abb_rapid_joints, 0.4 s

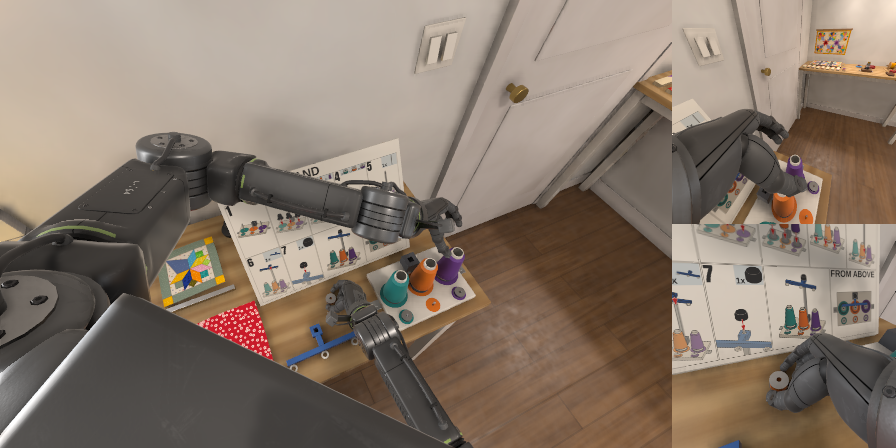R joints 2 1 -49 78 -1 -28 54, 364 144 12, -9 58 -81, 99 15 0, 18, tips 13 18 104, 13 61 105, 5 37 62, -8 34 55, -18 33 49. L joints 63 34 -89 117 21 -54 112, 470 -49 263, 0 -63 -78, -100 0 0, 55, tips 12 -5 105, 20 -73 105, 6 -73 105, -8 -34 56, -18 -33 50. Torso joints 882. Base. Head 23 56. Camera 119 29 740, 51 22 -83, 39 -92 0
T_ROB_R: MoveAbsJ [1.6,0.6,-48.7,77.6,-1.1,-28.3,53.9], vmax, fine, tool0;
T_ROB_R: g_MoveTo 18.4;
T_ROB_R: Set_thumb [13.0,18.0,104.4];
T_ROB_R: Set_index [13.0,61.4,105.0];
T_ROB_R: Set_middle [5.0,36.5,61.7];
T_ROB_R: Set_ring [-8.4,33.5,54.6];
T_ROB_R: Set_little [-17.5,32.8,49.3];
T_ROB_L: MoveAbsJ [62.9,33.5,-89.0,116.8,21.3,-54.1,112.1], vmax, fine, tool0;
T_ROB_L: g_MoveTo 55.1;
T_ROB_L: Set_thumb [12.5,-5.3,104.6];
T_ROB_L: Set_index [20.1,-73.1,105.2];
T_ROB_L: Set_middle [5.5,-73.0,104.9];
T_ROB_L: Set_ring [-8.0,-33.8,55.7];
T_ROB_L: Set_little [-17.9,-32.6,49.9];
Set_torso [882.5];
Set_base [0.0,0.0,0.0];
Set_head [22.9,55.9];

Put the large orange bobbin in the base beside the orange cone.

T_ROB_R: MoveAbsJ [1.6,0.5,-48.7,77.3,-1.3,-28.2,53.9], vmax, fine, tool0;
T_ROB_R: g_MoveTo 12.9;
T_ROB_R: Set_thumb [13.1,21.8,104.0];
T_ROB_R: Set_index [12.9,57.6,104.9];
T_ROB_R: Set_middle [5.1,36.6,62.3];
T_ROB_R: Set_ring [-8.1,33.6,55.2];
T_ROB_R: Set_little [-17.2,32.8,49.8];
T_ROB_L: g_MoveTo 55.0;
T_ROB_L: Set_thumb [12.5,-5.6,104.6];
T_ROB_L: Set_index [20.0,-73.3,105.2];
T_ROB_L: Set_middle [5.6,-73.2,104.9];
T_ROB_L: Set_ring [-8.0,-33.9,55.8];
T_ROB_L: Set_little [-17.5,-32.6,49.1];
Set_base [0.1,-0.1,0.0];
